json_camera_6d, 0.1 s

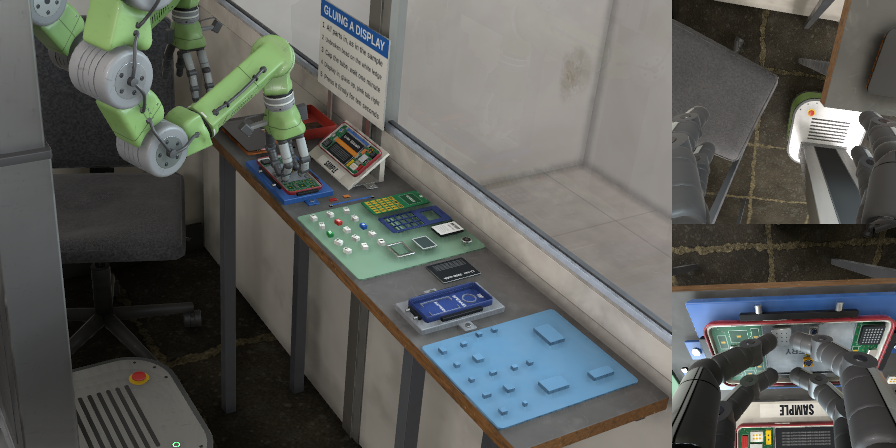R -94 -110 2066, 10 82 56, -46 -46 76, 10, tips 18 -13 146, 18 13 146, -18 13 146, -18 -14 146. L -340 -322 2319, -5 87 49, 57 43 -70, 126, tips 18 74 147, 18 -74 147, -18 -74 147, -18 74 147. Base. Camera 961, 5 -87 -49
{"right": {"position": [-0.094, -0.110, 2.066], "rotation": [-0.882, 0.336, -0.330, -0.460, -0.460, 0.760], "gripper": 0.010, "thumb": [0.018, -0.013, 0.146], "index": [0.018, 0.013, 0.146], "middle": [-0.018, 0.013, 0.146], "ring": [-0.018, -0.014, 0.146]}, "left": {"position": [-0.340, -0.322, 2.319], "rotation": [0.822, -0.247, 0.513, 0.568, 0.429, -0.702], "gripper": 0.126, "thumb": [0.018, 0.074, 0.147], "index": [0.018, -0.074, 0.147], "middle": [-0.018, -0.074, 0.147], "ring": [-0.018, 0.074, 0.147]}, "base": [0.000, 0.000, 0.000]}

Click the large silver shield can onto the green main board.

{"right": {"position": [-0.094, -0.109, 2.067], "rotation": [-0.882, 0.336, -0.330, -0.460, -0.460, 0.760], "gripper": 0.002, "thumb": [0.018, -0.009, 0.146], "index": [0.018, 0.009, 0.146], "middle": [-0.018, 0.008, 0.146], "ring": [-0.018, -0.009, 0.146]}, "left": {"position": [-0.339, -0.321, 2.319], "rotation": [0.822, -0.247, 0.513, 0.568, 0.430, -0.702], "gripper": 0.126, "thumb": [0.018, 0.074, 0.147], "index": [0.018, -0.074, 0.147], "middle": [-0.018, -0.074, 0.147], "ring": [-0.018, 0.074, 0.147]}, "base": [0.000, 0.000, 0.000]}
